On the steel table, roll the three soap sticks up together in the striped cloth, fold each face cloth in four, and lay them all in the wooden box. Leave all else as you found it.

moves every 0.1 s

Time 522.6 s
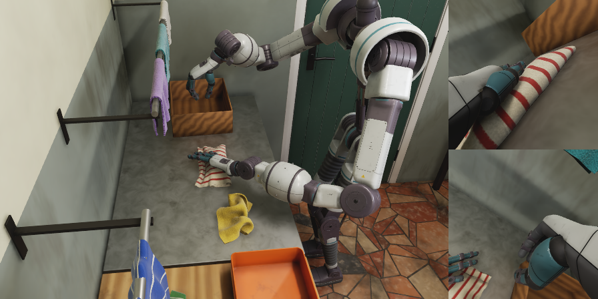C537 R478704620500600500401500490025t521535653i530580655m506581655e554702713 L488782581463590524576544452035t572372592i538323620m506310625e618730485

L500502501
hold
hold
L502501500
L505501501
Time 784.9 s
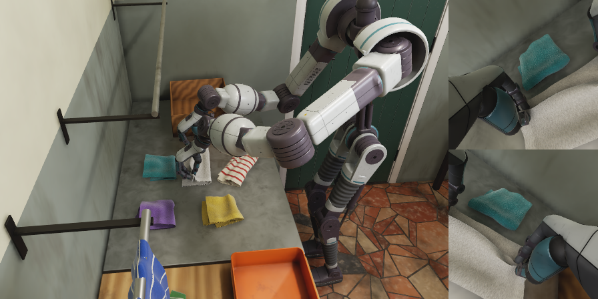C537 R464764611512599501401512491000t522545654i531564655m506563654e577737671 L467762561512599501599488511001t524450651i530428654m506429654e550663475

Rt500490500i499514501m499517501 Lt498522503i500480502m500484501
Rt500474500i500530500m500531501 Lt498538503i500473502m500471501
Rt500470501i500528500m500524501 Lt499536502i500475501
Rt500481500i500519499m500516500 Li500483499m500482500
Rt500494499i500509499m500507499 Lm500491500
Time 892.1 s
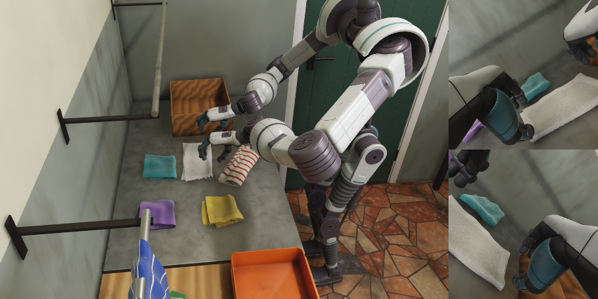C537 R485749620464588530407466487044t521526653i530590655m506590654e574718714 L490747571466594510594534495044t522475653i530410655m506410654e565663460

hold
Re509510494
Re520520487
Re527525483
Re527525480
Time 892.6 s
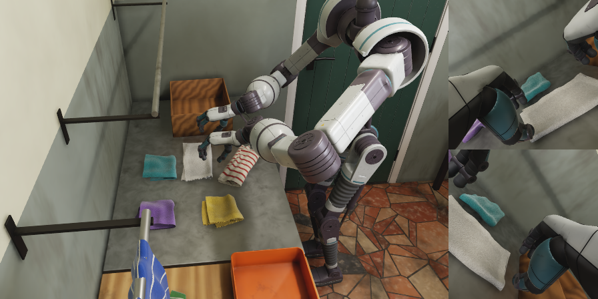C537 R484749620464588529407466487044t521526653i530590655m506590654e581724710 L490747571466594510594534495044t522475653i530410655m506410654e565663460

Re528525479
Re529525477
Re528523474
Re528522472
Re529521470 L500501500
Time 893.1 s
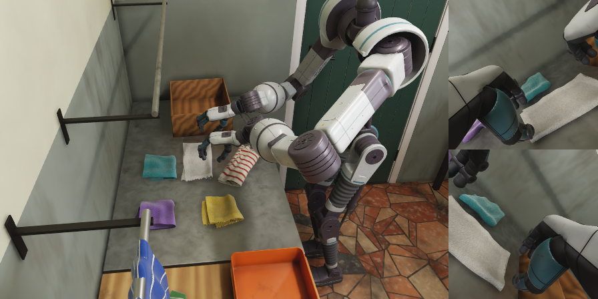C537 R484749620464589529407466487044t521526653i530590655m506591654e596737697 L490747571466594510594534495044t522475653i530410655m506410654e565663460

Re529519468
R500500500e528517466
Re522513472
hold
R500500500
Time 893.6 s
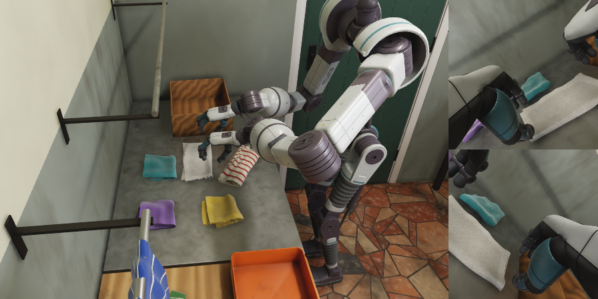C537 R484749620464588529407466487044t521526653i530590655m506591654e608744683 L490747571466594510594534495044t522475653i530410655m506410654e565663460

hold
hold
hold
R500496502499500499500 L498497501499503499500t500502500i500497500m500497500
R499491504498499499500 L496495502499506498500t500504500i500495500m500495500
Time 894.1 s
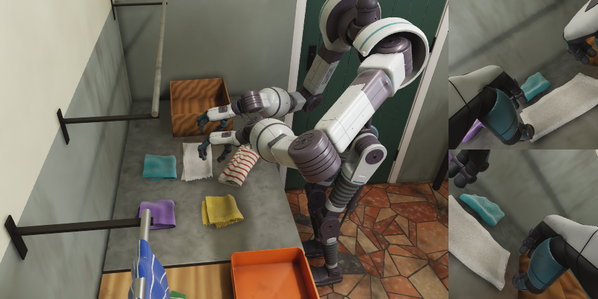C537 R485748620464589529407466487044t521526653i530590655m506591654e608744684 L490747571467594510594534493045t522475653i530409655m506409654e565663460

R498486506497498499500 L493492504498509497500e494481499
R498485508496497499500 L493493506497511496500e491477500
R498482510495497499500 L491491508496513496500e490475502
R498481511494497499500 L491492508496515495500e490474503
R497479512494498499500 L490491509497517495500e488470505
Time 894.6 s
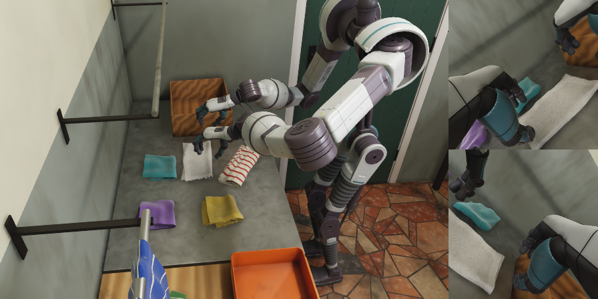C537 R484740624464591520407466486044t521526653i530590655m506591654e606742690 L486743574475596510592527471053t521478653i530405655m506405654e561651461

R497481513494498499500 L491493509497517495500e485468507
R497482512494498499500 L490493509496517496500
R497483513495498499500 L491495510496517496500
R496484513495499499500 L491496511497517497500
R497487514495500499500 L492499511498516497500
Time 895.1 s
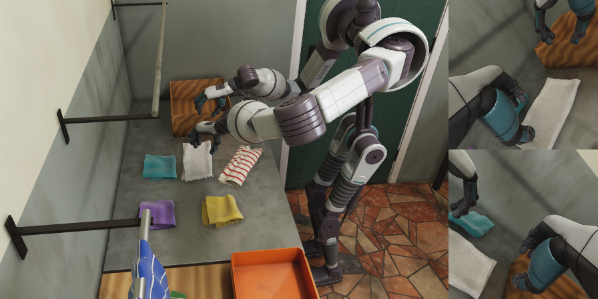C537 R482730630465593510407467486044t521526653i530590655m506591654e603739696 L482741579485598510580518442053t521478653i530405655m506405654e552635466

R497490515495500500500 L492501511498517497500
R496490515496500500500 L491502513498518497500
R495490516496500499500 L491504514498519498500
R495490518495500499500 L491507515498519498500
R496491518495500500500 L492508514498519498500
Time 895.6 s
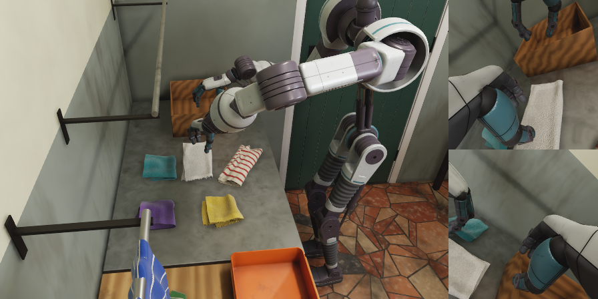C537 R480725638466594502406467489044t521526653i530590655m506591654e603737702 L478744585492599509557512419053t521478653i530405655m506405654e539618484

R496491518496500500500 L493508514497518498500
R495491517497500500500 L494509513497517498500
R495492517497500500500 L495511513498516499500e484496538
R495494517 L497513510498514499500e489507524
R496494515 L499515507498512499500e491512519
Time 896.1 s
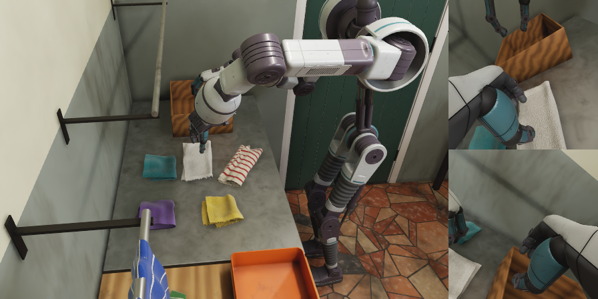C537 R478721647466594497406466491044t521526653i530590655m506591654e603734708 L476749592497600507530507405053t521478653i530405655m506405654e529612506

R495493515 L498517507498511499500e492514518
R495493516 L499521507498510499500e492518517
R496496515 L500522506498508500500e493519514
R496497512 L500517505498506500500e496515510
L499507502499503500500e498507505
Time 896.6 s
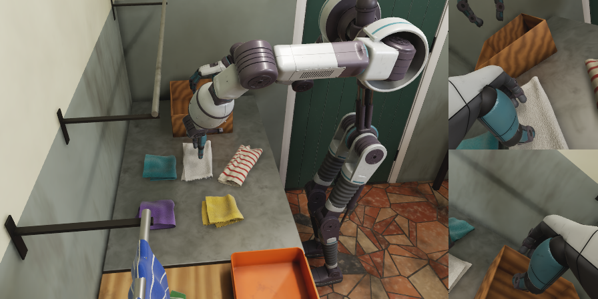C537 R475718655466594497406466490044t521526653i530590655m506591654e603730713 L475759595499600504513504401053t521478653i530405655m506405654e526620514

R500500501 L500503500500501500500
hold
hold
hold
hold
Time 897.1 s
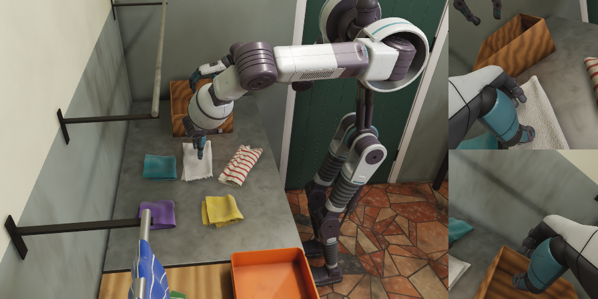C537 R475718655466594497406466490044t521526653i530590655m506591654e603730713 L475759595499600504512504401053t521478653i530405655m506405654e526621514

hold
R500501500 L501500500
hold
hold
hold
L499503500
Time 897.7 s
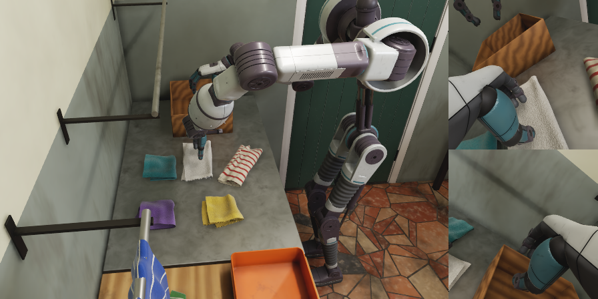C537 R475718655466594497406466491044t521526653i530590655m506591654e603730713 L475760595499600504512504401053t521478653i530405655m506405654e526621514

L499505500
L500508500e500510497
L500509500e501512495
L500511499
L499510499
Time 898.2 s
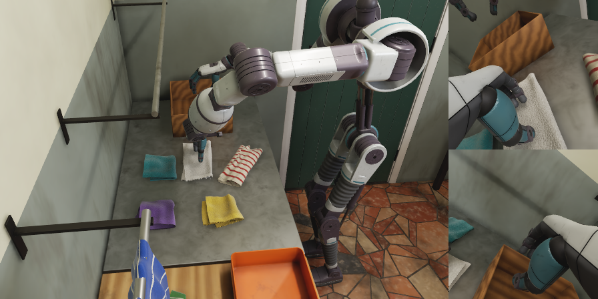C537 R475718655466594497406466491044t521526653i530590655m506591654e603730713 L475764595499600503512504401053t521478653i530405655m506405654e526626513

L500510500
L501510501
L500508500
L499505499
hold
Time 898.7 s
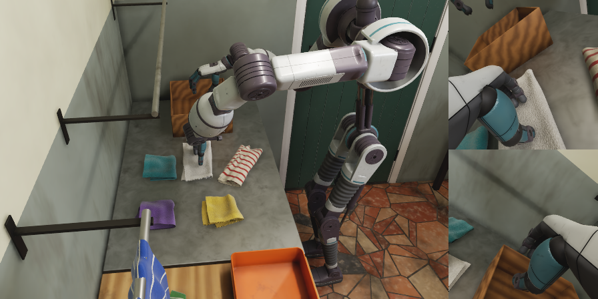C537 R475718655466594497406466491044t521526653i530590655m506591654e603730713 L475768595499600504512504401053t522478653i530405655m506405654e525630513

L500502500
hold
hold
Lt500497500i500502500m500502500
Lt500494500i500505500m500505500
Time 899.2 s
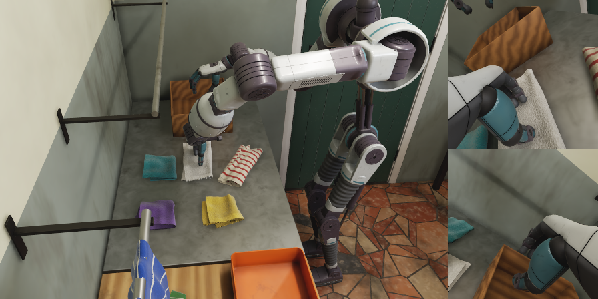C537 R475718655466594497406466491044t521526653i530590655m506591654e603730713 L475768595499600503512503401051t522477653i530406655m506406654e525630513

hold
Lt500495500i500505500m500505500
Lt500496500i500505500m500505500
Lt500496500i500505500m500505500
Lt500496500i500505500m500505500
